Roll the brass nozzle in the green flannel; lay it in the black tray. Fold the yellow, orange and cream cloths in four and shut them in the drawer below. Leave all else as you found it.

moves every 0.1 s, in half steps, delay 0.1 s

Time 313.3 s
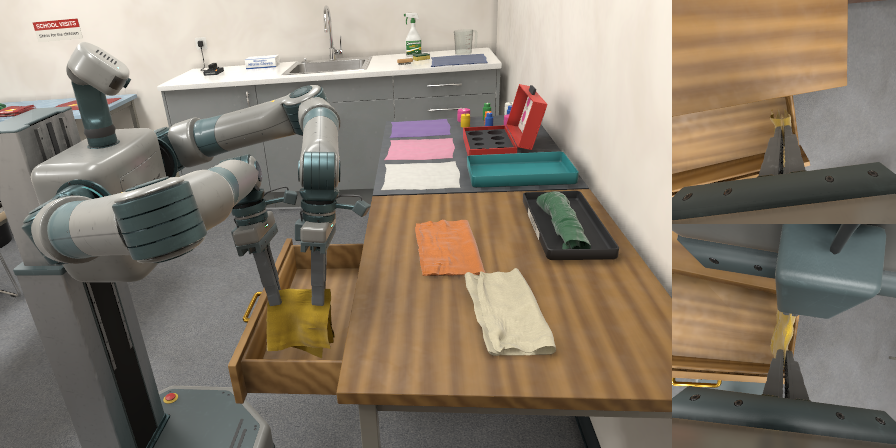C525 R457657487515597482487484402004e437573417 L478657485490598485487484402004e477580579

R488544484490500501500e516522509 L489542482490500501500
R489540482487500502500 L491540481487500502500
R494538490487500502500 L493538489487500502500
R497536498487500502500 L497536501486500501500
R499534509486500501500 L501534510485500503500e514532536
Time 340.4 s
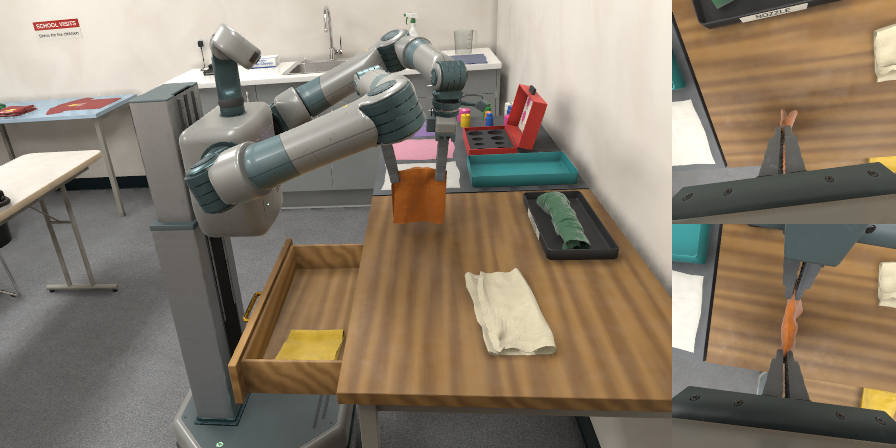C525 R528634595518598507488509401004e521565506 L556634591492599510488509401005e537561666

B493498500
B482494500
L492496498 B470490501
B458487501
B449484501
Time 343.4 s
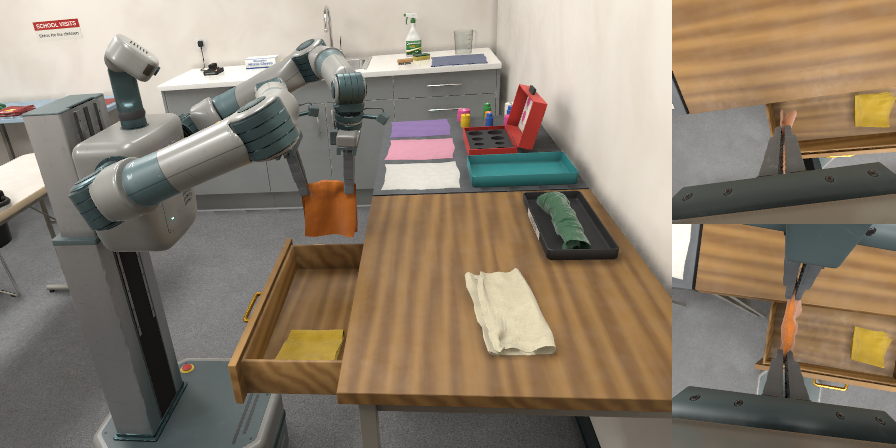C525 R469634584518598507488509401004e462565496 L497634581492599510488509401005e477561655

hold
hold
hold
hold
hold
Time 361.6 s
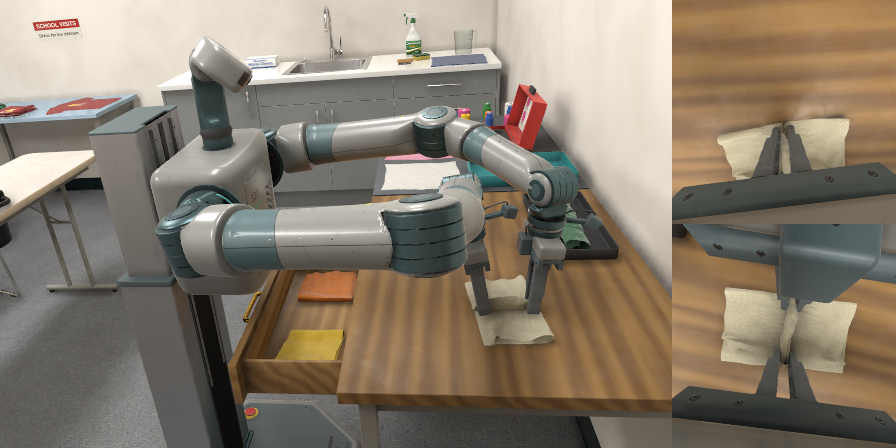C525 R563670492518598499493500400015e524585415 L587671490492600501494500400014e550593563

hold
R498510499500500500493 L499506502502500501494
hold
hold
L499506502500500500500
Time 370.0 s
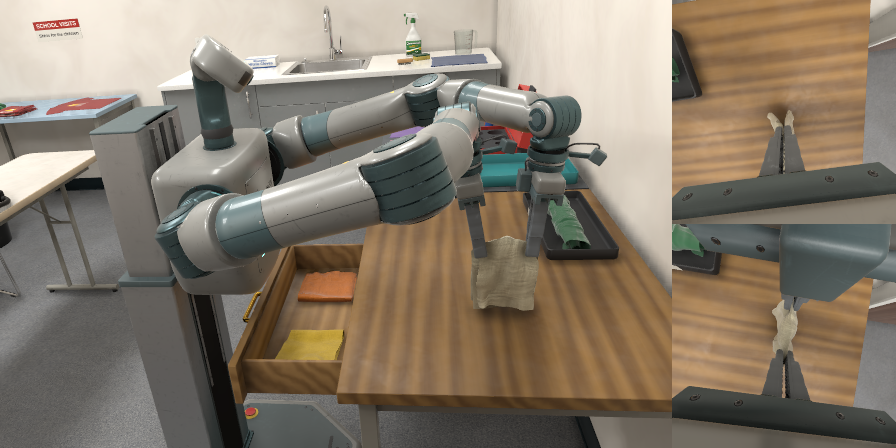C525 R560637493517598496488498401005e518564417 L584637489491600499487498401004e547574563

R457490503 L457490503496500500500
R447490504495502501500 L447490504495500501500
R441490502 L440490504495500501500e501488533
R438490503495500501500 L437490505
R436492502 L435492504496500502500
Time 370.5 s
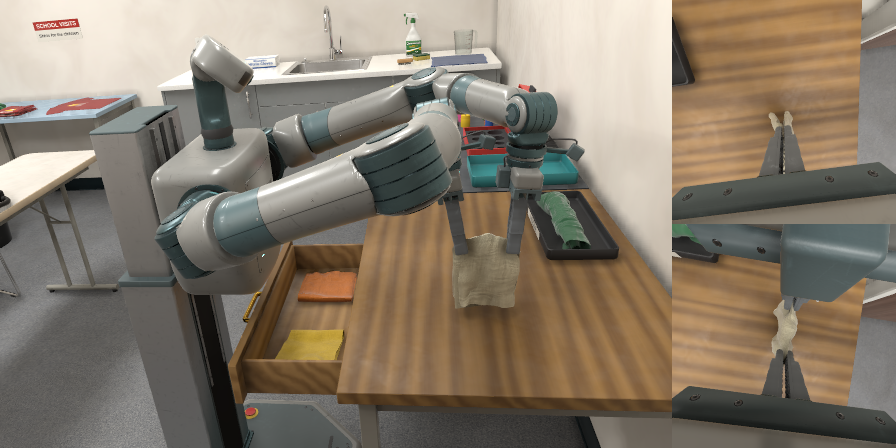C525 R551635493517598493487495401005e517561416 L574635490491600496487495401004e547572570

R436494502496500502500 L436492502496500502500
R438494503496500502500e492482502 L440494504495500501500
R445496503496500502500 L447494504
R452496502 L451496504
R464496502497502501500 L462496501499500502500
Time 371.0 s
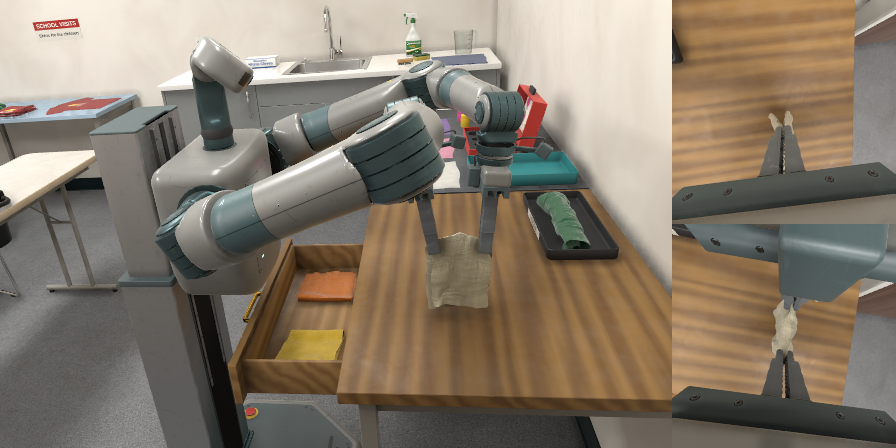C525 R536634493516598490488492401005e514557416 L560634490491599493487492401004e547569577

R474496501 L474498501499500502500e499496506
hold
R492498502 L494498503
hold
hold
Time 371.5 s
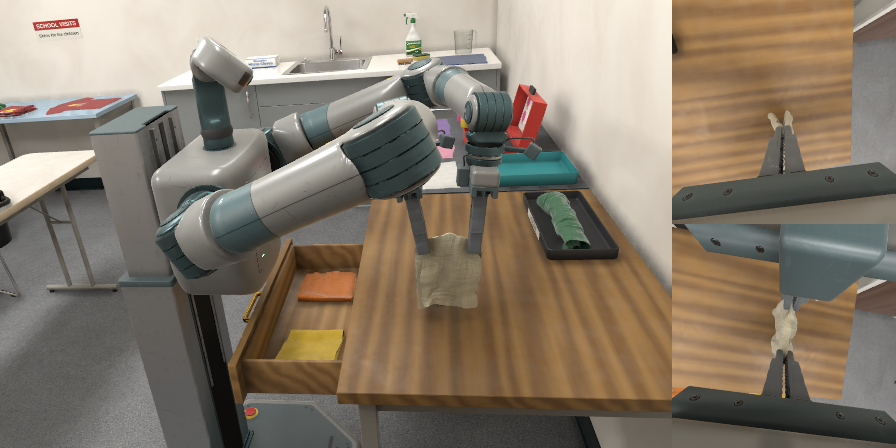C525 R533634493516598490487492401005e514556417 L557634490490599493487492401004e546568578

hold
hold
L497498501498500499500
hold
hold
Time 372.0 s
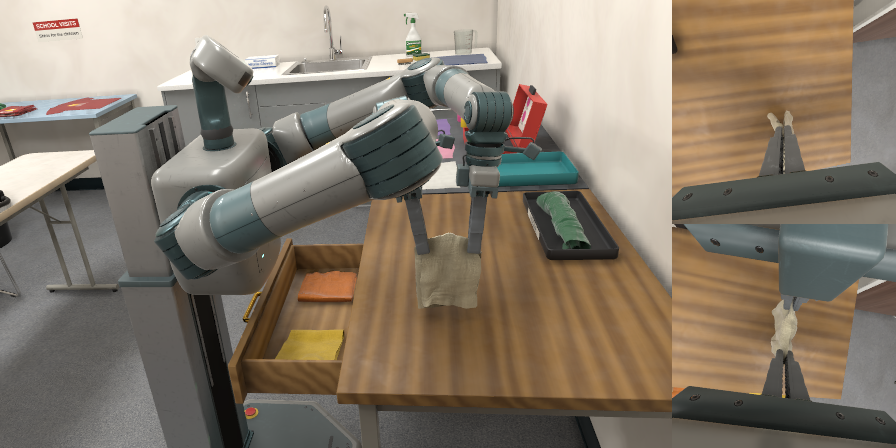C525 R533634493516598490487492401005e514556417 L557634490490599493487491401004e546568578

L499498502
hold
hold
hold
hold
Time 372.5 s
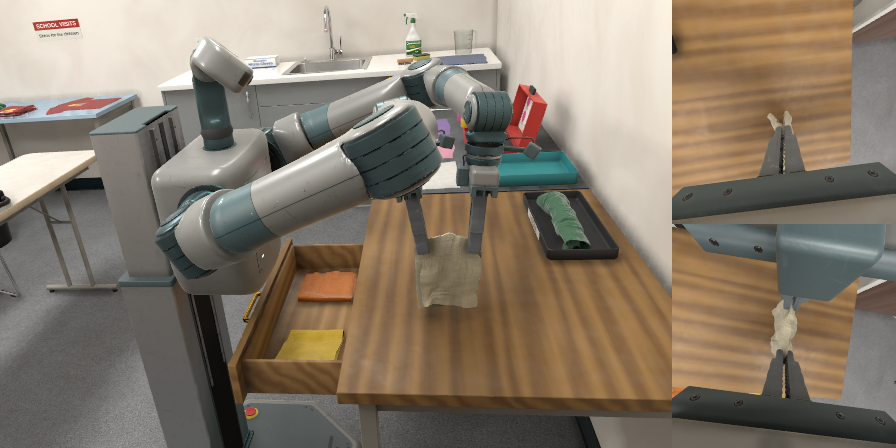C525 R533634493516598490487492401005e514556417 L557634490490599492487491401004e546568578

hold
hold
hold
R502502501 L502500501503500499500
R505504503503500499500 L505504503
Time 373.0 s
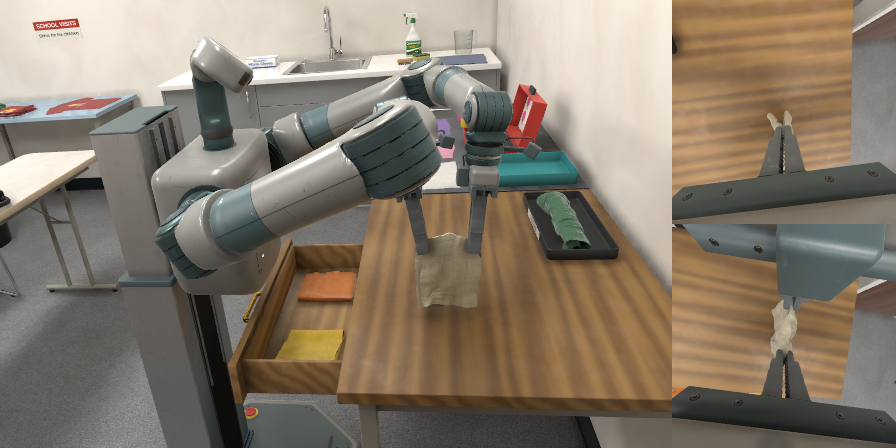C525 R533634493516598490487492401005e514556417 L557634490490599493487491401004e546568578

R511508504505500499500 L510508503505500499500
R516512505508500498500 L516512505507500500500
R518516506510500499500 L518516506510500499500
R518518506510500499500 L518518506510500499500
R513518505508500498500 L515518506508500498500
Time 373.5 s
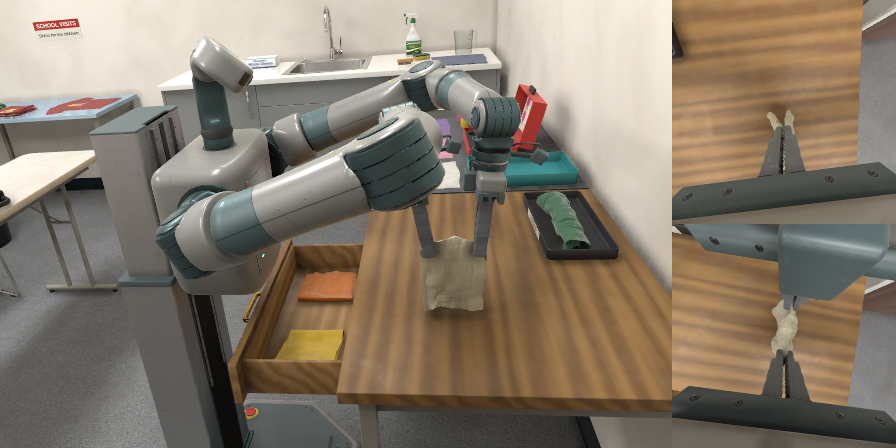C525 R537637494516599495487498401005e514560414 L561637491490600499488498401004e547570574

R509518508 L510518506
R505518507 L505518507
R500518507 L500518507501500498500
R499518506 L499518506
R499520506 L499520506
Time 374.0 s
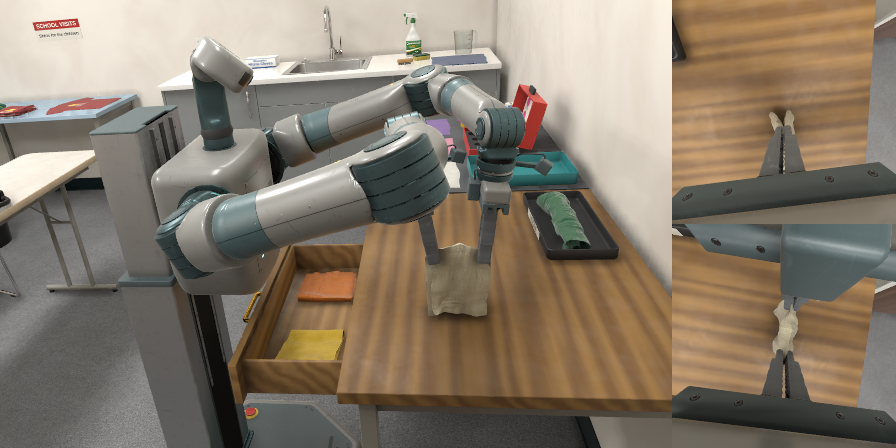C525 R539642495517598498487500401005e516564414 L562642492491600501488500401004e547572574

R499520506e508512502 L499520506
R499522506e508510502 L499520506e503510502
R497518505 L500518504e503508499
R498516503 L498516503
R498512503 L498512503
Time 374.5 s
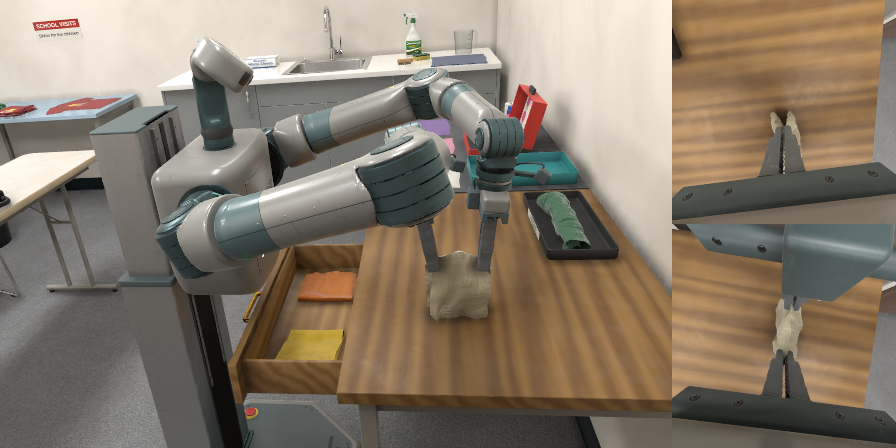C525 R539646496517598498487500401005e518565415 L562646493491600501488500401004e548574574

R499508502 L498508503
hold
R499500502
hold
hold
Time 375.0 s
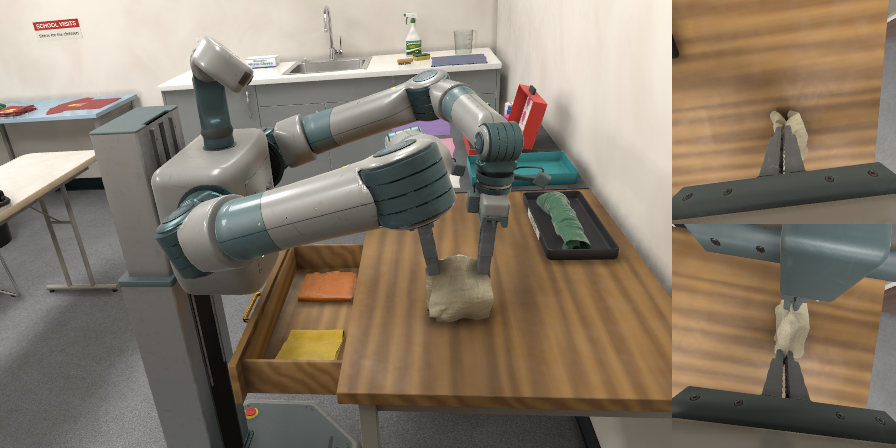C525 R539648496517598498487500401005e518566415 L562648493491600501488500401004e548574575

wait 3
R497496505503500499500 L500496504
R498494508 L499494509503500499500
R499490513505500499500 L501490514504500500500
R501488519507500500500 L501488519507500500500
R502486524510500499500 L501486522508500498500
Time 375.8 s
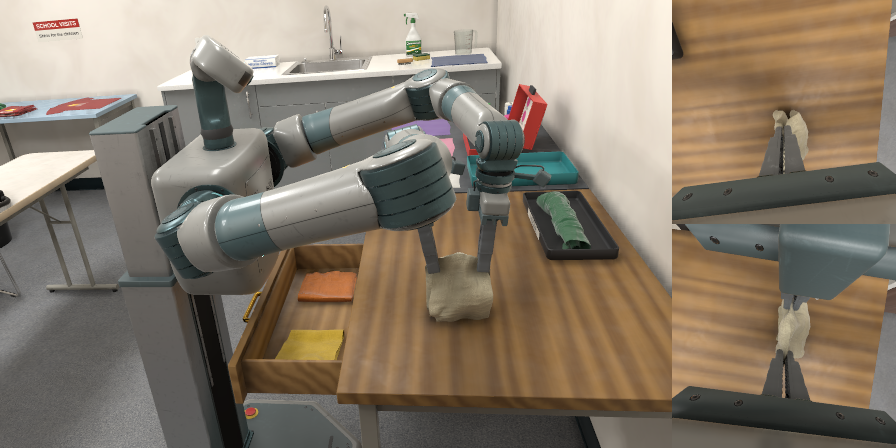C525 R539647497518598500487502401005e518566415 L563647494491600503488502401004e548574575

R502484524510500499500 L502484524510500499500
R502484524508500498500 L502484524510500499500
R500486523508500498500 L500484523510500499500
R501488519507500500500 L501488519
R499490513 L499492513505500499500
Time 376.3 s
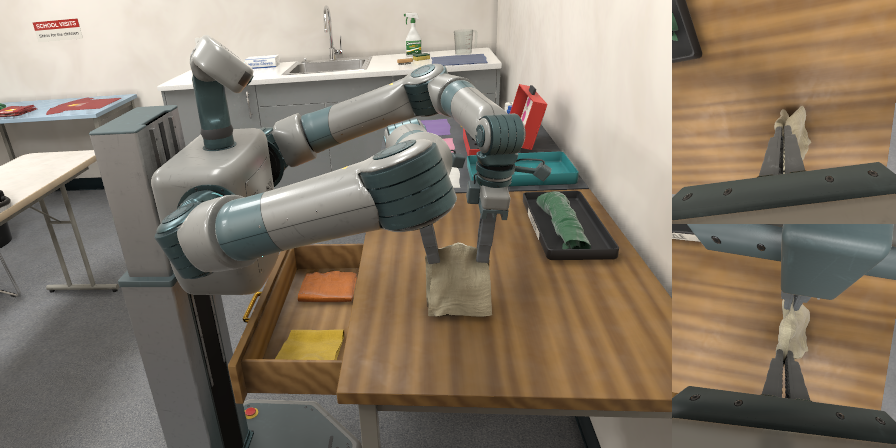C525 R540644502519598506488509401005e518566415 L563644499492599510488509401004e547571575

R499494509 L499496509
hold
R497502501 L499500502
R498504499 L498504499
R498510496 L498510496
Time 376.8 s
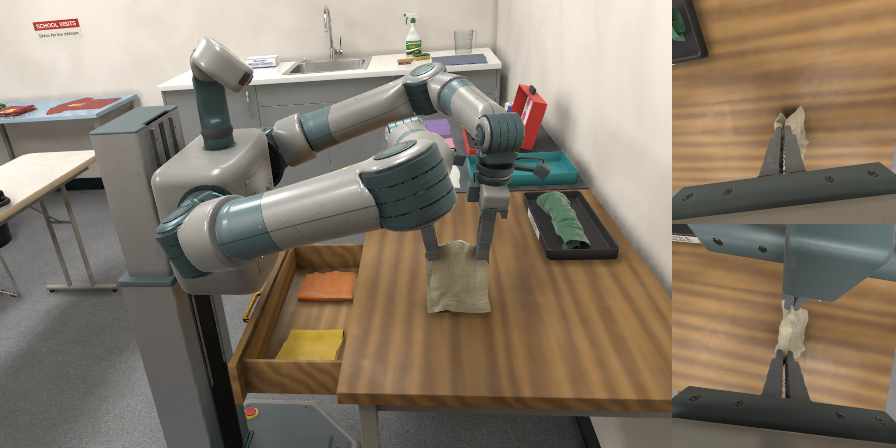C525 R540643504518598508488510401005e518567415 L563644501492599512488511401004e547571575

R498514496 L496514495
R496518495 L496518495e502510492
R497520494 L496520495e501508494
R497520494 L498518496
R498518496 L498516496
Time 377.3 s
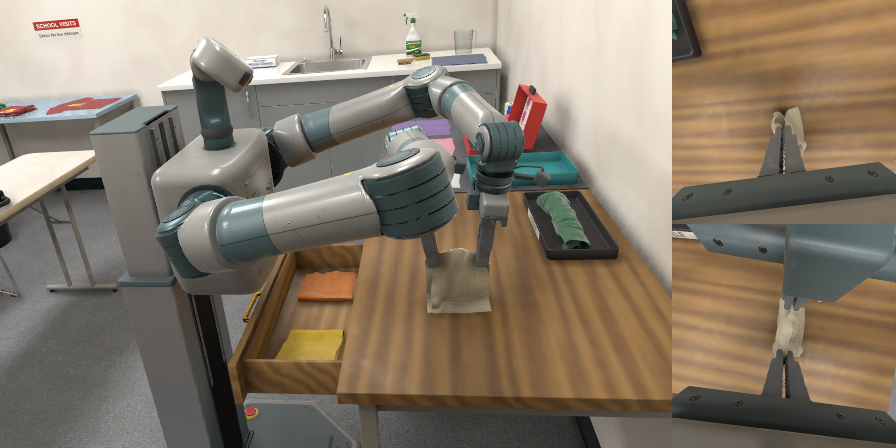C525 R540648502518598508488510401005e519570414 L563648499492599512488511401004e548572573

R498514496 L498514496
R498510499 L498510496
R498504499
R497500501
hold
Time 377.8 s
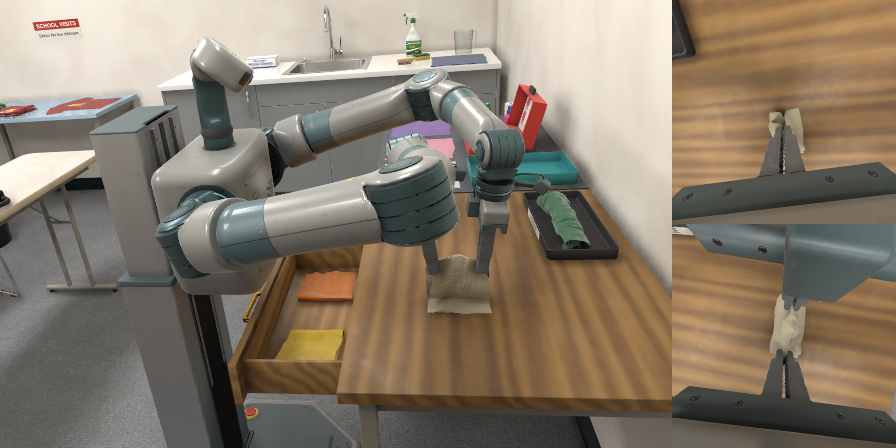C525 R539650501518598508488510401005e519571413 L563650498492599512488511401004e548574573

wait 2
L499498502
R500496500501500503500 L500498500499500502500
R503494499500500504500 L503498499499500506500
R508490498499500509500e501500503 L505498499498500511500
R511486497499500513500e501496505 L508498498498500515500
R515480495498500520500 L511496497496500519500
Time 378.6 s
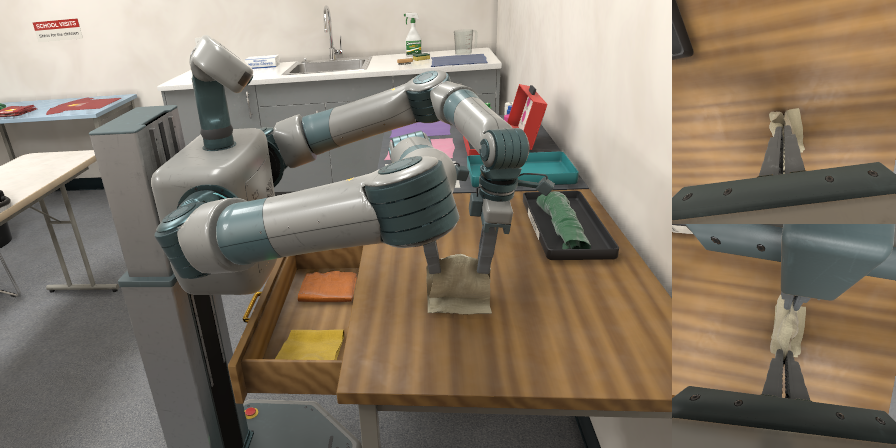C525 R540649501516598508487510401005e519571413 L564650498489599511488510401004e548575572

R517476494499498522500 L513494494497500521500
R518474492498498524500 L516494493498500524500
R518474492497498526500 L516496493497498526500
R520474493497500526500 L516494493498498524500
R519474495498500524500 L515496495498498524500
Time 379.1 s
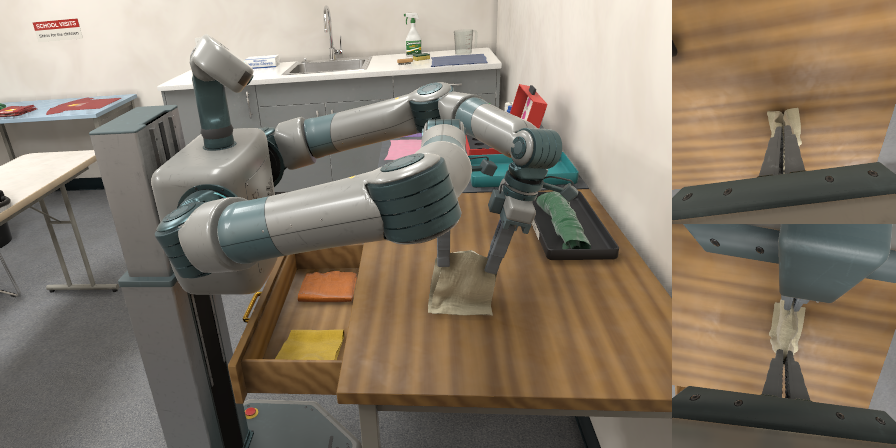C525 R544645499498600506487506401005e520571415 L567649497472596509487505401004e549582568

R517476494497500521500 L513494494497500521500
R515480495496498519500 L510496494498500520500
R509484496496498514500 L506494497499500513500
R505488499498500508500 L504496500499500509500
R503494499500500504500
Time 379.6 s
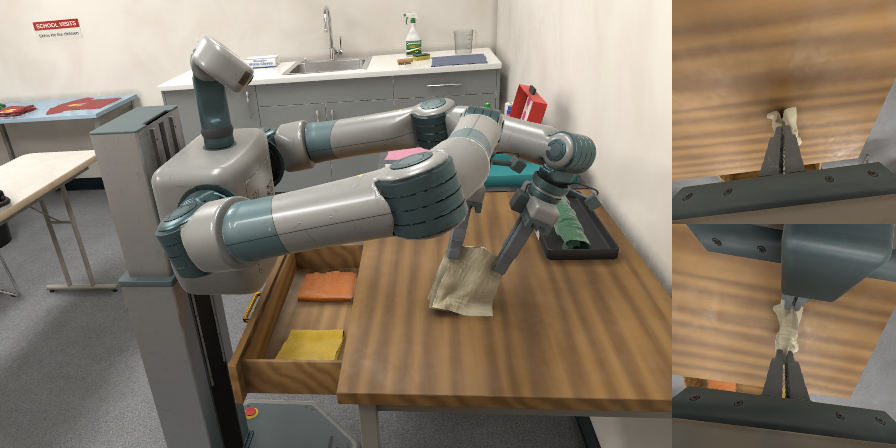C525 R549640498481598503487501401005e523572420 L571649495457590506487501401004e549588559

hold
R499498502 L497498501
hold
hold
hold
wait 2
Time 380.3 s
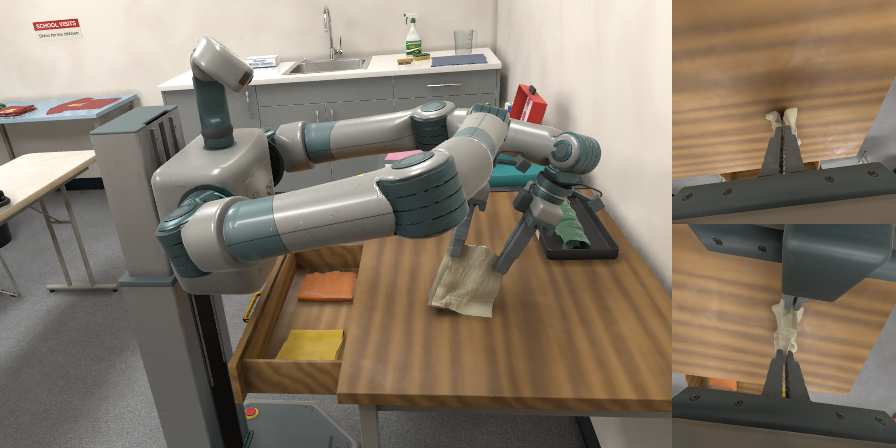C525 R549639498479598503488500401005e523573421 L571648495455589506487500401004e549589558

hold
R497500501
R497502501 L496502502
R495506501 L496506502
R495508501498500499500 L496508502
R495512501499500497500 L495510501499500497500
R494514503 L495512501
R494516503 L494516503499500497500e501504503
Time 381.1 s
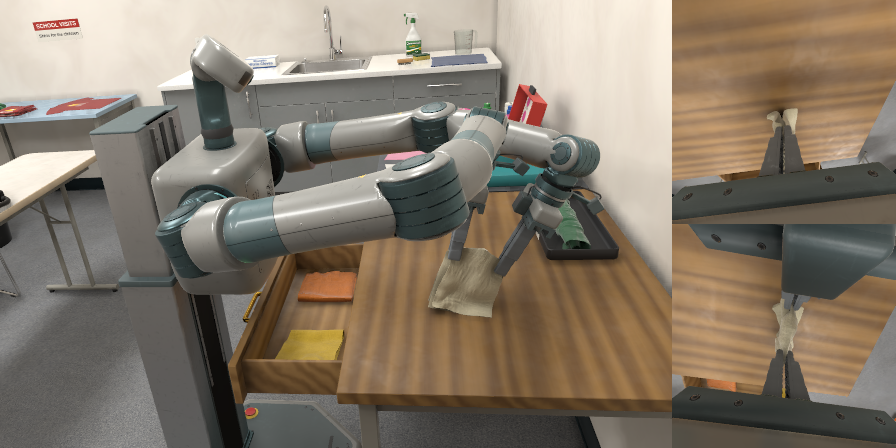C525 R549641498480598503488500401005e523573420 L571650495455589506487500401004e549589559

R492518502499500497500e502506501 L494518503499500497500
R492520502 L494518503
R492518502499500497500 L492516502499500497500
R492520502499500497500 L494518503499500497500
R493520500 L494518503499500497500
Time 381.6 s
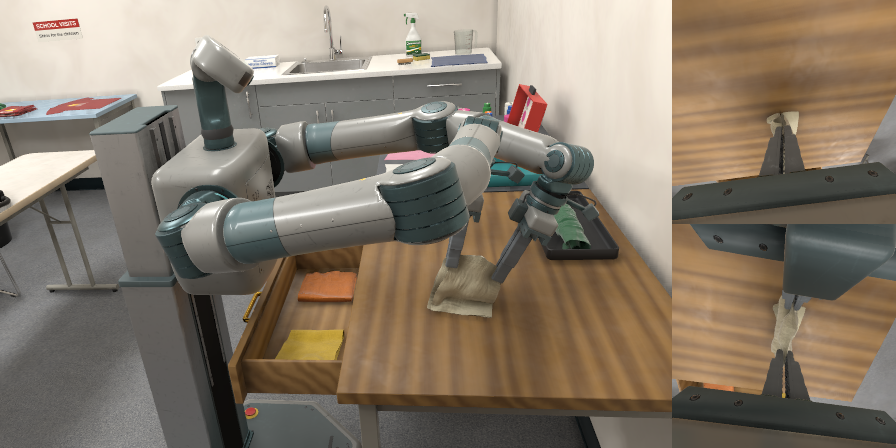C525 R547646498482598502488500401005e523574420 L570654495457590506487500401004e550590561

R494518503499502497500 L494516503499500497500
R494516503 L494514503
R494514503499500497500 L495512501499500497500
R495512501 L495512501
R495508501501500498500 L495508501
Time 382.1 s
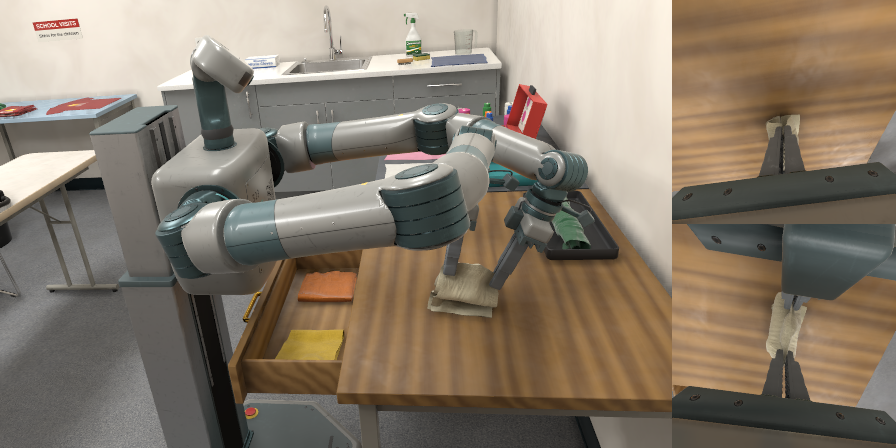C525 R546650498484599502488500401005e524577419 L569658495459591506487500401004e550592563

R497506501 L496504502
R497502501
hold
hold
hold
hold
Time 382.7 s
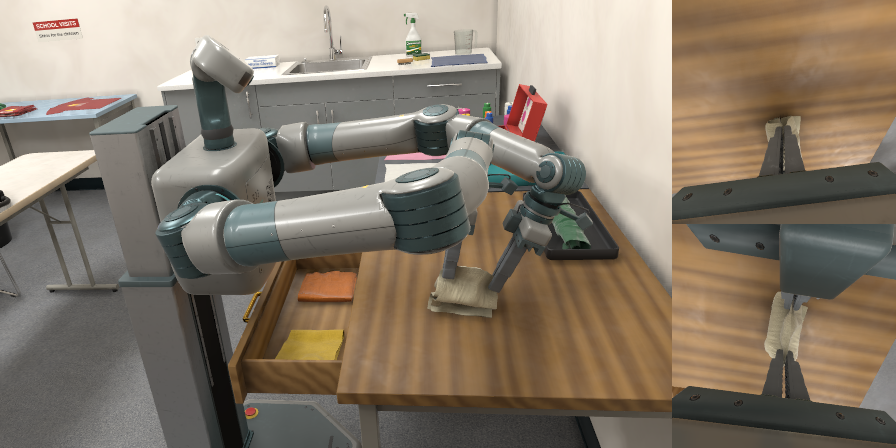C525 R546652498484599503487501401005e524577419 L568659495459591506487500401004e550592564

R497492501499500497500 L497492501499500497500
R496486502 L496484500499500495500
R495476501499500495500 L495472501500500493500
R492468502498500492500 L495462501498500492500
R490460501497500489500 L493452500499500490500e496466511
R488456500498500487500 L493446500498500487500e495456513
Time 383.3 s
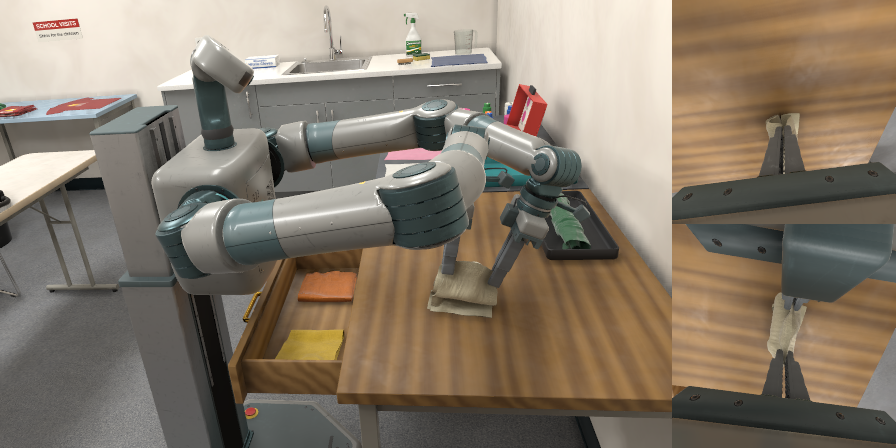C525 R545648498487599502488500401005e523575418 L568655495463593505488500401004e550589565

R488456500498500487500 L491444499498500487500e493454512
R489460498498500487500 L491448499496500486500
R491466499498500487500 L492454498496500486500
R489474498496500486500 L492462498498500487500
R490482494495500488500e488474500 L492470493494500490500
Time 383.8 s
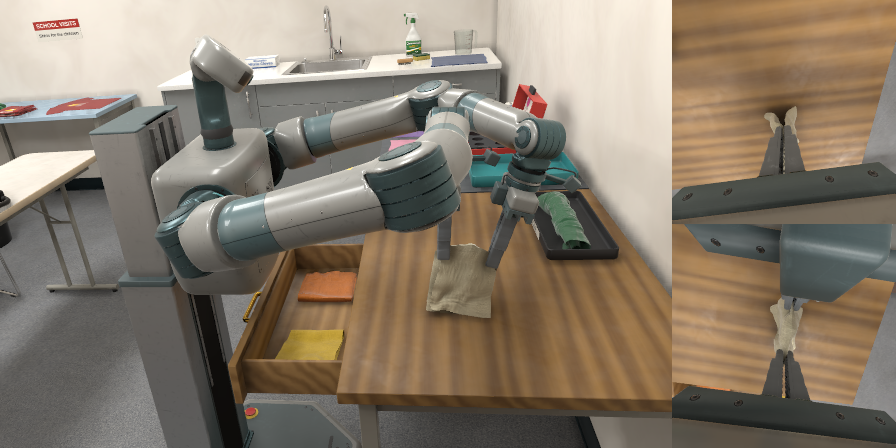C525 R543639498499600500488500401005e519566417 L567643495473596503488500401004e549577570

R487488486492500490500 L489478487491500492500
R486490476490500494500 L488482477488500493500
R485492466487500495500 L487484467488500493500
R484492456485500494500 L484484456488500493500
R483494450485500494500 L483486450486498492500e496492486
